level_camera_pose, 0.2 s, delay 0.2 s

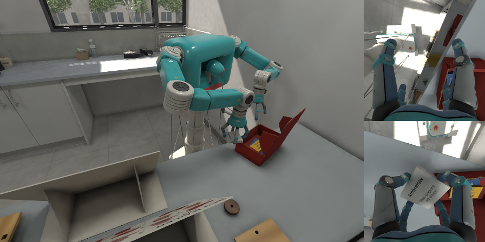R 252 514 616, 0 100 -1, 99 0 -15, 69, tips 0 -42 123, 41 0 123, 0 40 123, -41 0 123. L 427 516 849, 1 100 0, 100 -1 -6, 126, tips 0 73 123, 73 0 123, 0 -73 123, -73 0 123. Base. Camera 630, 0 57 82, 100 0 0
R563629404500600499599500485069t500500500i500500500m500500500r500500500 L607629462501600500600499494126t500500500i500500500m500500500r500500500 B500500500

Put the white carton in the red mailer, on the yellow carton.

R585631416500600500599500511054t500512498i482502496m500482496r519502495 Lt500499500m500501500
